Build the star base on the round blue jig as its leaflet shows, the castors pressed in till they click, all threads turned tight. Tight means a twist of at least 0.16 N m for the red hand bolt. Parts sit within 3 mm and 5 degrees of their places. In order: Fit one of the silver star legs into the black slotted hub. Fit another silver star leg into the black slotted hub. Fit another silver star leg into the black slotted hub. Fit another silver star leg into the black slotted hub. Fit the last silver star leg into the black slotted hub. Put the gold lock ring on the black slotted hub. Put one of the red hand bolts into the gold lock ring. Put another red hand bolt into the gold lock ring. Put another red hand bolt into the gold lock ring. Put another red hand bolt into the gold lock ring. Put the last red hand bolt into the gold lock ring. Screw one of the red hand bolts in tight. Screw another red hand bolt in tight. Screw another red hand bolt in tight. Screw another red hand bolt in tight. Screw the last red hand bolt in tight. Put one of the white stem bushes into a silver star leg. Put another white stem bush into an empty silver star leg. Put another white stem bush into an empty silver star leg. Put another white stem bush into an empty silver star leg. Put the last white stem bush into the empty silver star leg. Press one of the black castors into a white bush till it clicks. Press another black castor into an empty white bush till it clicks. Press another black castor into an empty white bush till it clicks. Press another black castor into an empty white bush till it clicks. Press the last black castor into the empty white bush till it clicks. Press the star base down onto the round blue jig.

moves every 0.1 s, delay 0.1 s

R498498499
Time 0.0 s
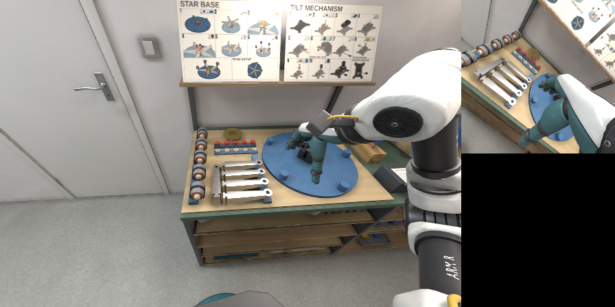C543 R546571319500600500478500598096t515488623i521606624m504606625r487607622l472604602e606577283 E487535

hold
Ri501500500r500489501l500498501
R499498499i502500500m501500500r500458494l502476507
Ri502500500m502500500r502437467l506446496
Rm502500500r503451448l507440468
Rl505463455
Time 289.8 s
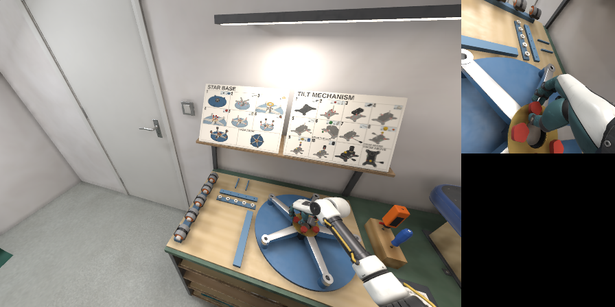C536 R579676360500600500445500584023t515527625i524564626m506566626r490540566l479539560e592620261 E487535

Rt502521493i498491497m500491496r500501498l500500498
Rt504536485i497485494m499485493r500500497l500500497
Rt505542480i497480492m499481491r500500497
Rt505540481r500500497l501501497
R500498500500512500500i497480492m500480491r500500497
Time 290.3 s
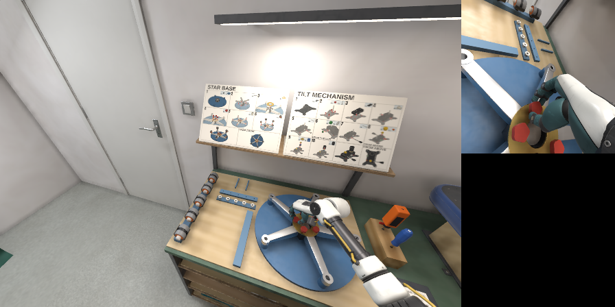C536 R579677359500600500446500584019t515530624i524563625m505564625r490540563l479539557e592620261 E487535

R500499500500528500500r500500497l501501498
R500499500500540499500m500480490r500500497l500500498
R500499500500544499500
R501498500500535499500t510539481i497483493r500501497l500500498
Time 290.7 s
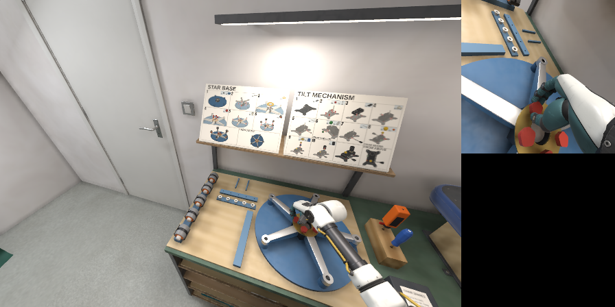C536 R578677359500600500474500597018t510531624i524561625m507566625r490540560l479540554e589624257 E487535

R502498500500518499500t513539481m497477489l500501498
R502498500500506499500t516539481
hold
Rt517539480m503480490r499501499l500501499
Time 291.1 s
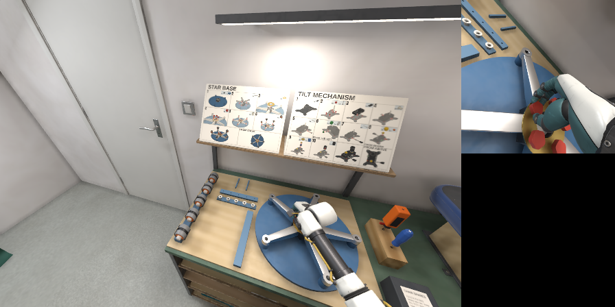C536 R579677359500600500505500600015t507532623i525560624m502564625r490541557l479541552e583629255 E487535

Rt512528489i497488496m503485493r500501499
Rt503508498i499496499m501495499r501500500
R501498500t499498500i499501500m498501500r500499501l500499501
Rt499497500i499503500m499503500
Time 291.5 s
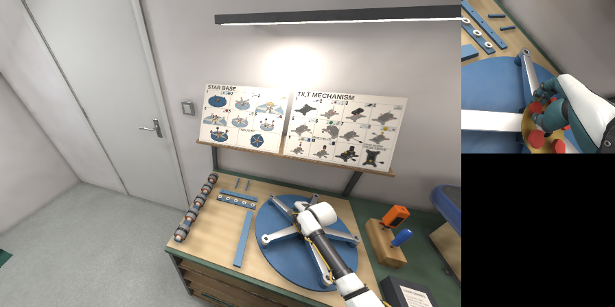C536 R579677359500600500505500600017t508531623i526561625m503565625r491541556l478542551e582629255 E487535

Rt500494500i499504500m498505500
Rt504494500i499505500m501506500r500499502l501498502
Rt506496501i499505500m503501500r500500506l501498503
Rt505499501i498504500r500500504l501499505
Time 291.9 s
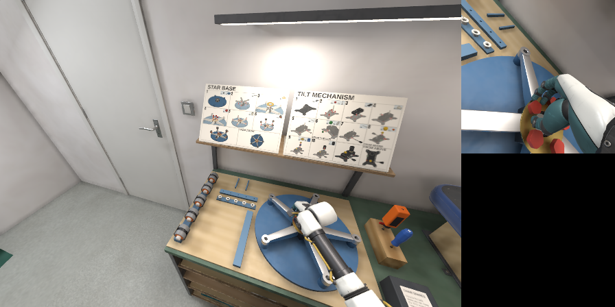C536 R579677359500600500505500600030t510524624i525567625m502570625r490540559l478540553e582629255 E487535

Rt503501501i499501500m503499500r500499503
Rt502501500m502500500r500500502l500500503
Rr500500502
Rr500500502l500500502
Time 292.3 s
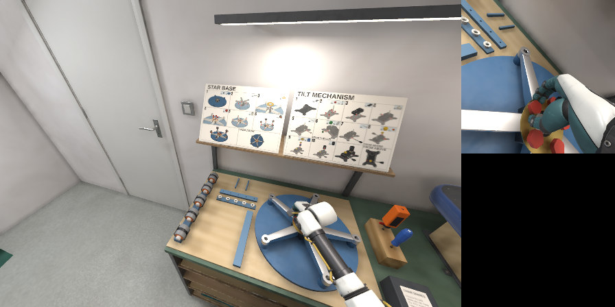C536 R579677359500600500505500600030t514525624i523569625m506569625r490540563l479539558e582629255 E487535

Rr500500502
hold
R499498500500491500500
R499498499500478500500
R500498499500468500500
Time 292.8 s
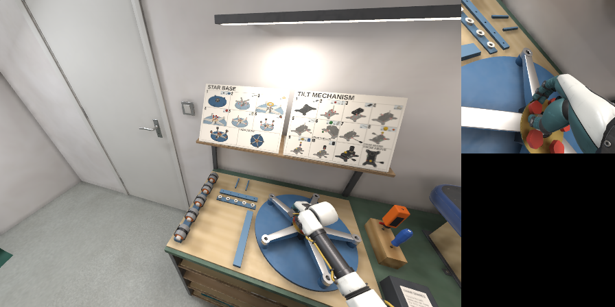C536 R579676360500600500497500600029t515525624i523569625m506569625r490540565l479539559e583628255 E487535

R500499500500465500500
R499498501500473500500
R498497500500487500500
R498498499
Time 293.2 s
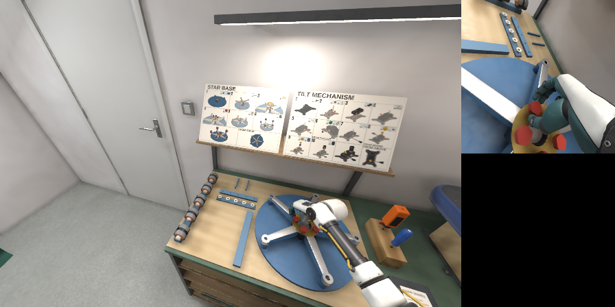C536 R578677360500600500457500590029t515525624i523569625m506569625r490540565l479539559e590622258 E487535

Rt500501500m500499500
Rt500505500i500496500m500495500
hold
Rt500504500i500495500m500495500
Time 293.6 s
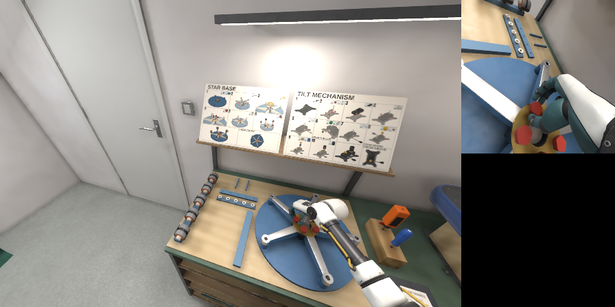C536 R579676359500600500457500590025t515527624i523567625m506566625r490540565l479539559e591622259 E487535

Rt500499500i500495500m500500499
Ri500495500
Rt501511497i500496499m500494498
Rt503527491i498490496m500487495r500501498l500500498
Rt503531488i498487495m499485494r500500497l501500497
R500499499500511500500t503529489r500500497
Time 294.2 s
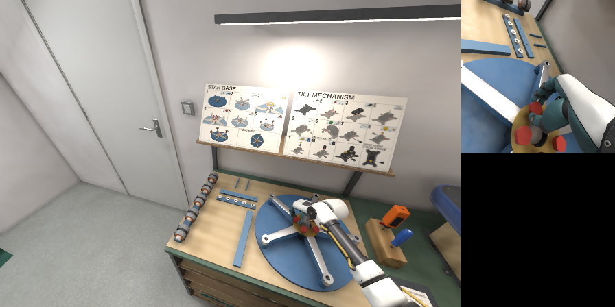C536 R579677359500600500457500590020t515529624i524563625m506565625r490540565l478539559e591622259 E487535

R500499500500528500500r500500497l501501497
R500499500500540500500t503530488i498486495m500484494r500500497
R500499500500544500500t506533485i497485494m500482492r500500497l500500498
R500498500500534499500t510537483i497485494m499479490r500500497l500500498
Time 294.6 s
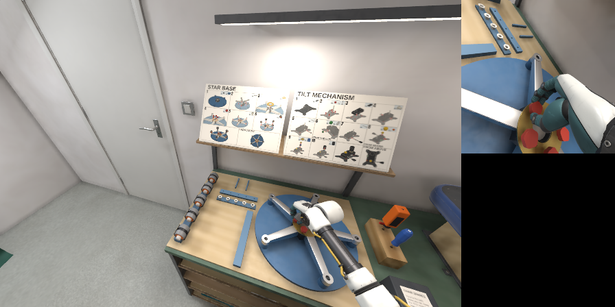C536 R578677360500600500487500599018t511530624i524561625m506566625r490540561l479540555e586626256 E487535

R500498500500518499500t513538482i496484493m498477489l500500498
Rt516537482i496485494r500501498l500501498
Rt517537482
hold
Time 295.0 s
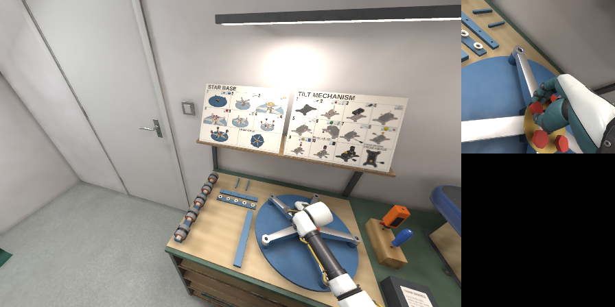C536 R579677359500600500518500598015t506532623i525560624m504565625r491540558l479540553e579631255 E487535

Rt513527489i497489496m501484493
Rt504508498i499497499m501495498
Rt500499500i500501500m500501500
Rt500497500i500503500m499503500
Rt500494500i500505500m499505500r500500501l500500501
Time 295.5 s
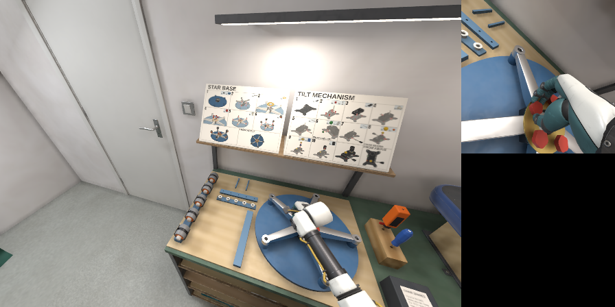C536 R579677360500600500518500598018t506530623i525561625m504566625r491541557l479541552e579631255 E487535

Rt505494501i499506500m501505500r500499504l500499504
Rt506496501i498505500m502500500l500499503
Rt506499501r500498503
Rt504500501i499501501m501498500r499501504l500500502
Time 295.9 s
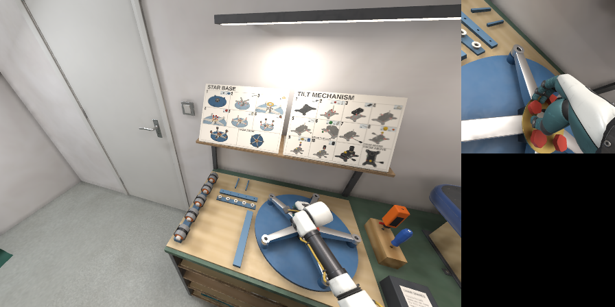C536 R579677359500600500518500598030t510524624i524568625m505571625r491540561l478540555e578631255 E487535

Rr499501504
Ri500499500
Rr500500502l500500502
hold
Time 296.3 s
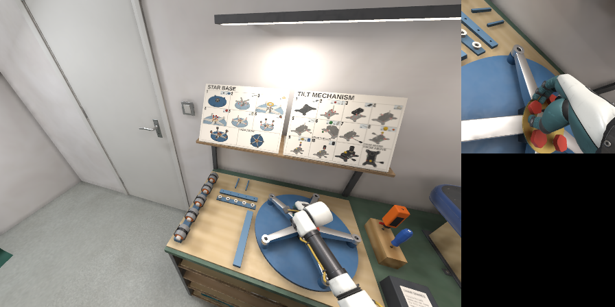C536 R579677360500600500518500598029t514524625i523569625m506569625r490540565l478540557e579631255 E487535

Ri500501500m500501500
R500493499l501500501
R500485499
R508479493
R521478484
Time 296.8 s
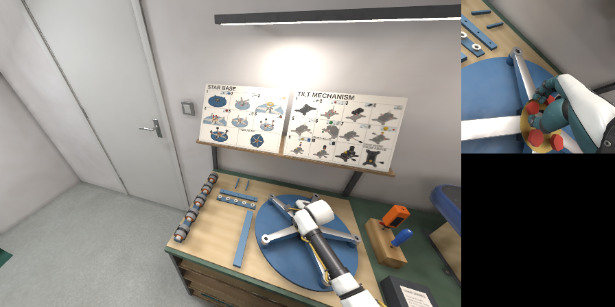C536 R579673359500600500518500598030t514524625i523569625m506570625r490540566l479540559e580630255 E487535

R533484476
R538492472
R532500475
R521504483
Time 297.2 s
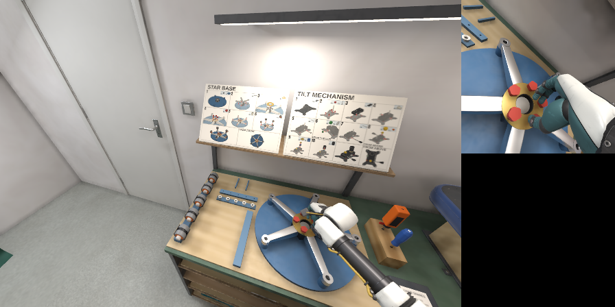C536 R592668350500600500518500598030t514524625i523570625m506570625r490540566l479540559e599617247 E487535

R510504492
hold
hold
hold
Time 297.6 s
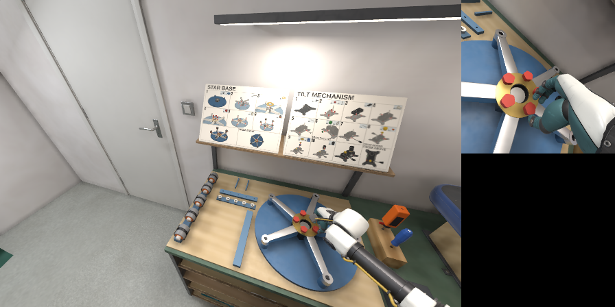C536 R596670346500600500518500598030t514524625i523570625m506570625r490540566l479540559e607608244 E487535

hold
hold
R499499500
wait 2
R499500500
R498505501
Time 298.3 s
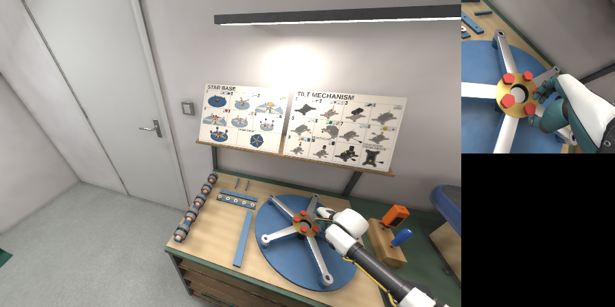C536 R597670347500600500518500598030t514524625i523570625m506570625r490540566l479540559e607609244 E487535

R498511501i500499500m500499500
R498514501
R499513501500498500500
R499508500500485500500
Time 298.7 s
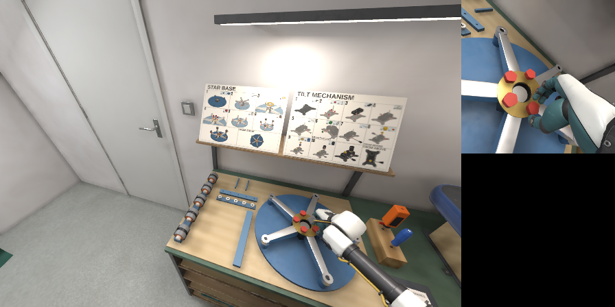C536 R596674347500600500518500598030t514524625i523569625m506569625r490540566l479540559e603613244 E487535

R499502500500472500500
R500498500501465500500
R500498500500464500500
R500499500500466500500
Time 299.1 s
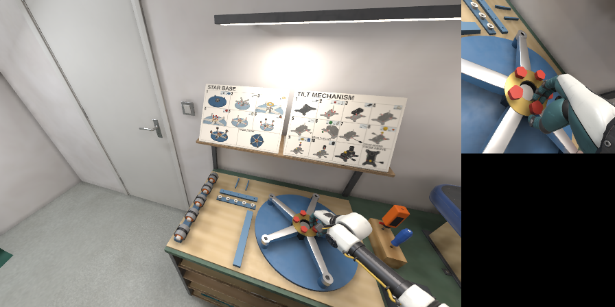C536 R596677347500600500486500599029t514524625i523569625m506569625r490540566l479540559e607608246 E487535

R499498500500467500500
R499498500500466500500
R499497500500465500500
R498498500500463500500
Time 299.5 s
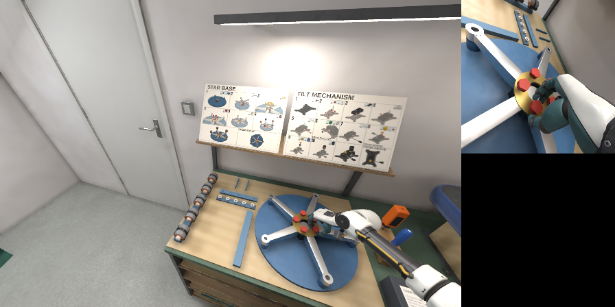C536 R597677347501600500442501582029t514524625i523569625m506569625r490540566l479540559e610603253 E487535

R498498500500460500500t501505500i500496500m500495500
R498498500500453500500
R498498500500458500500t501505499i500499500m500498499
R497498500500476500500t501515495i499493498m500494497r500500498l500500499
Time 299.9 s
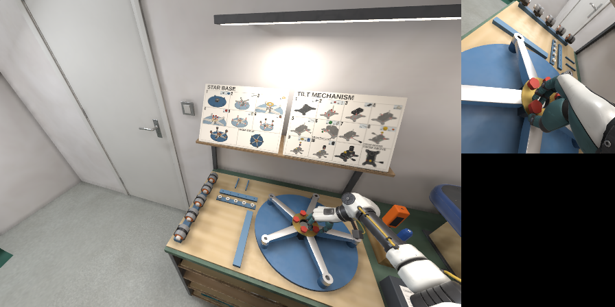C536 R597677347500600501407500538023t515528625i524567626m506565626r490540566l479540559e602608266 E487535

R498499499499502499500t501518494i499493498m500494497r500500497l500500497
R499499498499529499500t501523492i499491497m500492497r500500497
R499498498500543500500t502527490i499488496m500491496r500500497l501500498
R498498498501545500500r500500497l501501498
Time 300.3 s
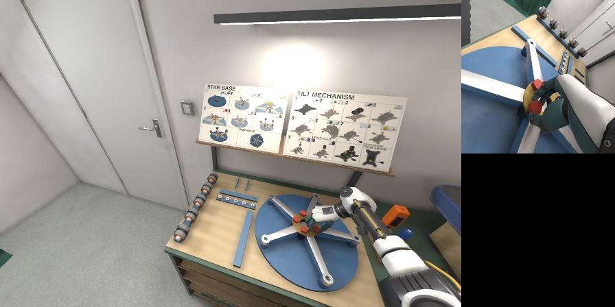C536 R597677347501600499406501533019t516530624i524565625m506563624r490540563l479540557e601608267 E487535

R498498499501541500500m500489496r500500497l501501498
R497498500500538500500t504524491m500490496r500500497l500500498
R497498500500535500500t504522493i498490498m500491497r500501497l500500498
R497498500501534500500t504520494i498491498m499492497l500500498
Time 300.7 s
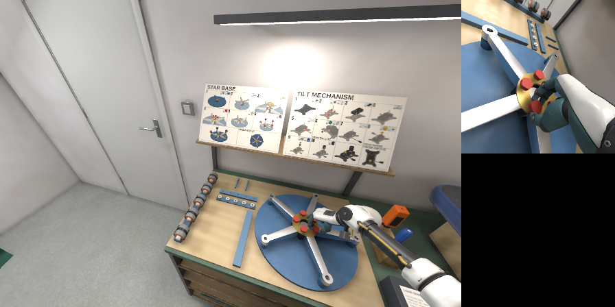C536 R596677347500600499440501580019t514530624i525564625m506563624r490540560l479540554e609603254 E487535

R497498500501534500500t504517495i498493498m499494498r500501498l500501498
R497498500501535500500t504513497i498495499m500496499r500501498
R497498500501535500500t504509498i499497499m500498500l500501499
R497498500501539499500t504508498i499497499r500501499
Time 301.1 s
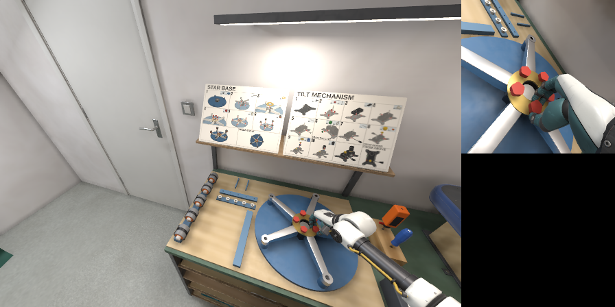C536 R596677347500600499483501599020t515530624i524565625m506564624r490541557l478541552e607608246 E487535

R498498501500546499500t504506498i499498499m500498499r499502499
R498498501500551500500r499501500
R498498501500553500500t502508498i499496499l500500501
R498498501500554499500t502514496i499493498m500495498r500500501
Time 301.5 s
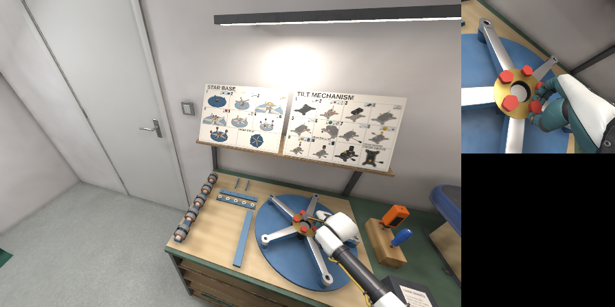C536 R597677347499600499543501590021t516529624i523566625m506564624r490543556l478542551e595621245 E487535

R498498501500554499500t503521493i499490497m500492497
R498498501500554499500t503524492i499489497m500491497l501500500
R499498501500553499500r500500499l501500499
R499498501500554499500t503522493
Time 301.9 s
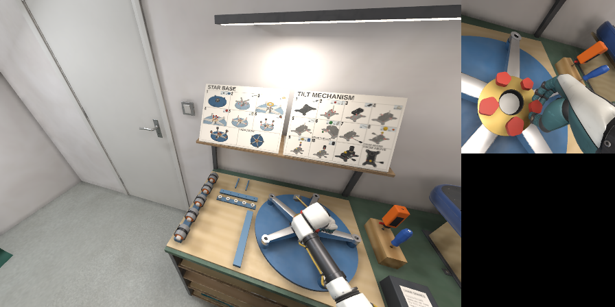C536 R597677347499600500593501537019t516530624i524565625m506563624r490543557l478542552e575632257 E487535

R499498501500553499500t503520494m500492497r500501499l500500499
R499497501500544499500t502511497i499495499m500495499
R499497501500524499500t500501500i500499500m500499500r500500501l500500501
R499498501500499499500t500498500i500502500m500502500
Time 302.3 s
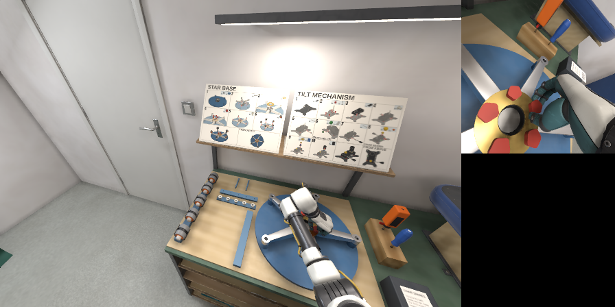C536 R597677347499600500595501468019t515530624i524565625m506564625r490543556l478542551e564630274 E487535

R499498500500472499500t501497500i500503500m500503500
R499498499501454500500
R500498498501448500500m500500499
R500498499501447499500i500499500
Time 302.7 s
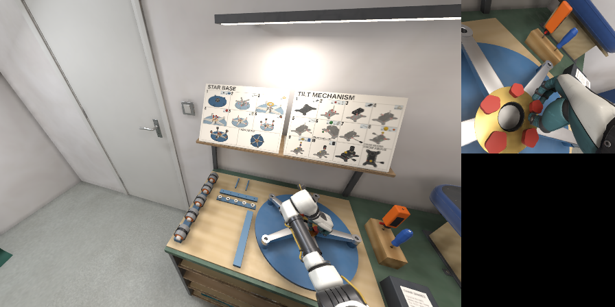C536 R596677347500600500600500495026t516527624i524568625m506568625r490543557l478542552e567632267 E487535

R500498499500447499500
R499498499500447500500
R499498499500447500500
R499499499501447500500
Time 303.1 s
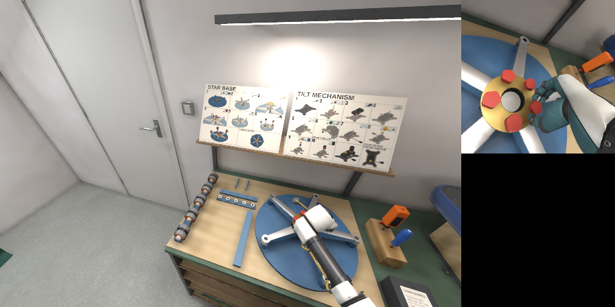C536 R596677347500600499577500564026t516527624i524567625m506567624r490543557l478542552e582630250 E487535

R499498499501447501500t500499500r500499501l500499501
R500498500500451501500
R500498500500457501500
R500498500500462501500
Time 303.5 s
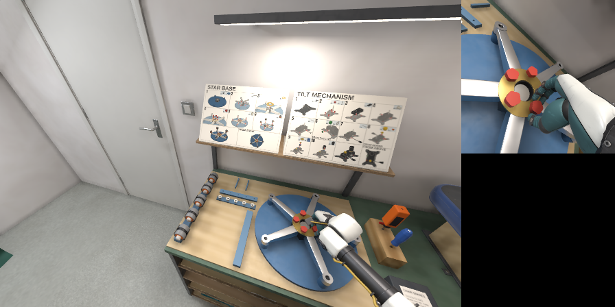C536 R596677347501600500513500599026t516526624i524567625m506567624r490542558l478541553e602615244 E487535

R500498500500465500500
R500498501500467500500
R500499500500468500500
R500498500500467500500t499499500i500501500m500501501r500500502l501500502
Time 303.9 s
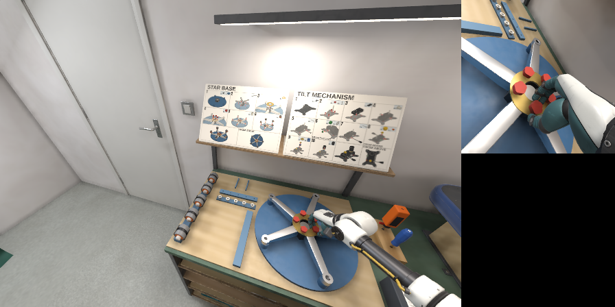C536 R596677347501600500463501593027t516526624i524567625m506567624r490542558l478541553e610604248 E487535

R499498500500465500500r500500504
R498498500500464501500
R498498500500460501500t500503500i499499500m501499500r500499506l501498505
R499498500500454500500t502520495i498490498m500491497r500499503l501499503
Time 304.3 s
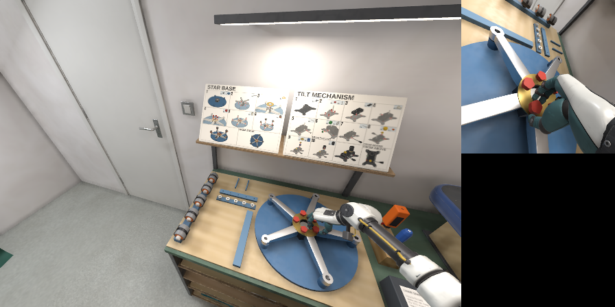C536 R597677347500600500425500566028t515525624i524568625m506568625r490542562l478541555e608604257 E487535

R498498500500456500500t500505499i500498499m500498499r500499503l500499503
R497498500500474500500t501521493i499488497m500490497r500500499l500500499
R497498499500499499500t503534485i498482494m500485494r500500497l500500497
R498499499500526499500t503538482i497481493m499485493
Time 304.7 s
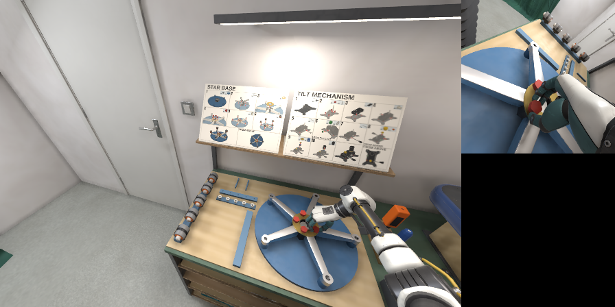C536 R597677347499600500402499518021t516529624i524566625m506564624r490540565l479539558e598609272 E487535

R499499498500542499500t503536484i497482494m499486494r500500497l501501498
R498498499500545500500t503532487i498485495m499488495r500500497l501501498
R498499499500541500500t502527489i498487496m500490496l501501498
R498499500500537500500t502520493i498490497m501493497r500500497l500500498
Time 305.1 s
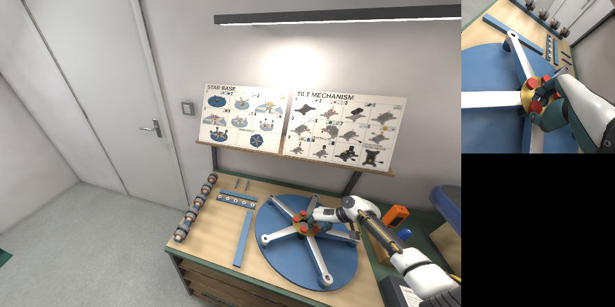C536 R596677347501600500420501560018t515531624i524564625m505563624r490540561l479540555e607605259 E487535

R498499500501536500500t502515496i499494499m501496499l500500498
R498499500501534500500t502511497i499495499m501497499r500501497l500500498
R498499500501534500500t501507498i499497499m500499500l500501498
R498499500500535500500t502505499i499498499m500499500l500501499
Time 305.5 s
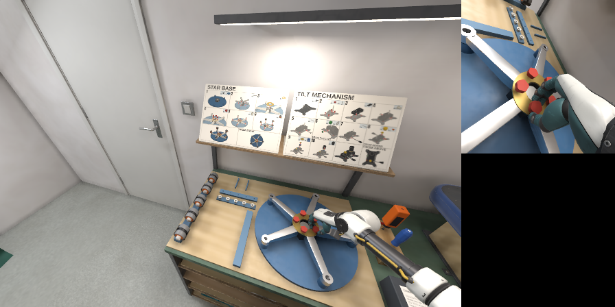C536 R596676347500600500459500591020t514529624i524565625m506564625r490541558l479540552e610603249 E487535

R498499500500535500500t502507499r499501500l500501500
R498499500500538499500t503511497i499495499m500496499
R498499500500545499500t503516495i499493498m500494498
R498499501500550499500r500501499
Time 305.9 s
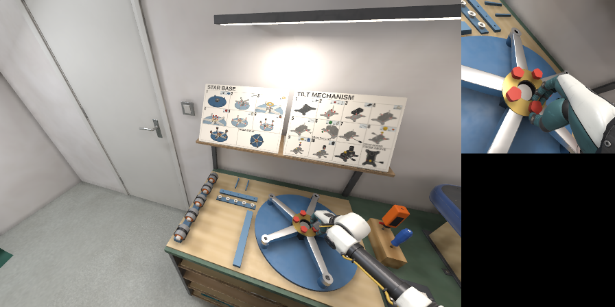C536 R596676347499600500508501600021t514529624i524565625m506565625r490542557l478542551e604612244 E487535

R499499501500554499500i499492498m500493498
R499499501500554499500
R499499501500554499500t503516495
R499499501500554499500
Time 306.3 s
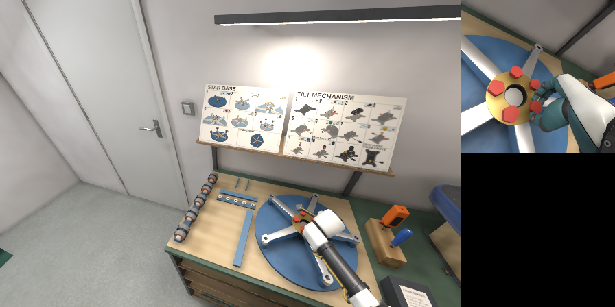C536 R597677347499600500572500570020t515530624i524565625m506564625r490543556l478542551e585628249 E487535

R499499500499553499500t503514496m500495498l500500499
R499498500499554499500
R499498500499554500500t503513496i499494498
R499498500499546500500t502508498i499496499m500497499
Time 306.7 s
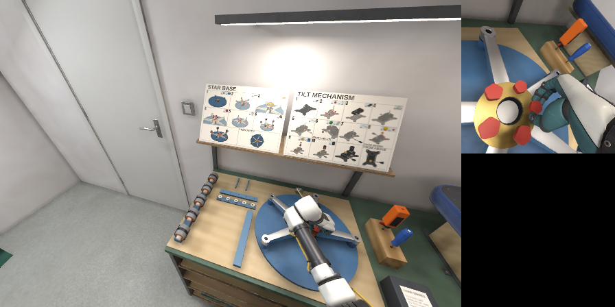C536 R597677347500600501600500502020t515529624i524565625m506564625r490543556l478542551e568632265 E487535

R499498500499527499500t500501500i500499500m500499500
Rt500498500i500502500m500502500
Rt501497500i500503500m500503500
Rt501498500i500503500
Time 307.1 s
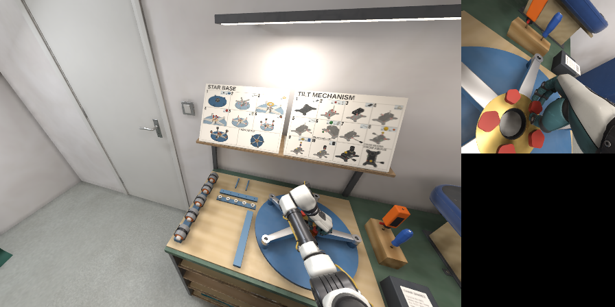C536 R597677347500600500592500461023t514528624i524566625m506565625r490543556l478542551e563629276 E487535

hold
Rt500499500m500501500r500500503l501499503
Rm500501500r500499504l500499503
Rt500499500l501498506
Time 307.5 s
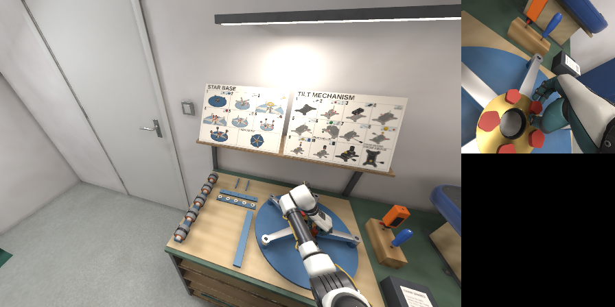C536 R597677347500600500592500461027t515526624i524569625m506568625r490542558l478541552e563629276 E487535

Rr500497504l500499504
R498498498i499500500r500498504l500500503
Rl500500502
Rr500500502
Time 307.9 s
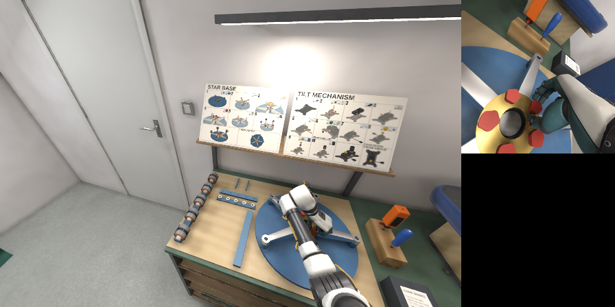C536 R596676347500600500592500461028t515525624i524569625m506568625r490540563l478540557e563629276 E487535

Rr500500502l501500502
hold
R500498499500498500500r500501502
R500498499500483500500l500499501
R500498499500463500500
